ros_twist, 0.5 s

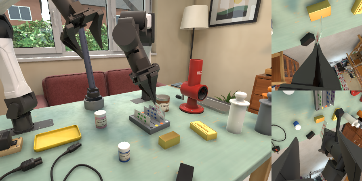R 213 -57 1055, 32 43 -84, -15 90 40, 75. L 400 66 905, 52 12 -84, 37 86 35, 0. Camera 732 -219 1072, -80 52 -29, 55 84 -1

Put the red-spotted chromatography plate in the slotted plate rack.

right_twist: {linear: {x: 0.000, y: 0.000, z: 0.000}, angular: {x: 0.00, y: 0.00, z: 0.00}}
right_gripper: {position: 0.075}
left_twist: {linear: {x: -0.208, y: 0.073, z: -0.020}, angular: {x: -0.56, y: 0.36, z: 0.74}}
left_gripper: {position: 0.000}
